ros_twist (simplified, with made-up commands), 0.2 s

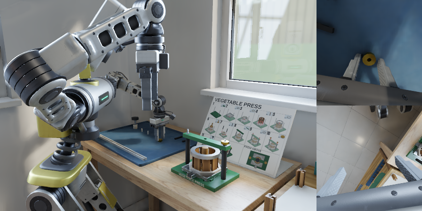R 330 -301 404, 0 0 -100, 0 100 0, 110. L 268 463 30, 0 0 -100, -60 -80 0, 38. Base. Camera 421 -934 535, -11 97 -22, 99 11 -2

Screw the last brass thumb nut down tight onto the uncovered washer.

right_twist: {linear: {x: 0.000, y: 0.000, z: 0.000}, angular: {x: 0.00, y: 0.00, z: 0.00}}
right_gripper: {position: 0.110}
left_twist: {linear: {x: 0.000, y: 0.000, z: -0.042}, angular: {x: 0.00, y: 0.00, z: 0.00}}
left_gripper: {position: 0.038}
cmd_vel: {linear: {x: 0.000, y: 0.000}, angular: {z: 0.00}}
